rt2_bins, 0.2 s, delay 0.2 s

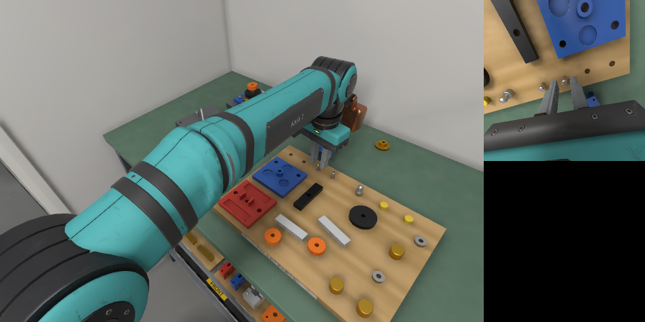R 796 217 51, 0 0 -100, -5 100 0, 22. Camera 359 -126 560, 38 63 -68, 81 -58 -8

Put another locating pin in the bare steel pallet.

0 128 128 126 128 128 128 205
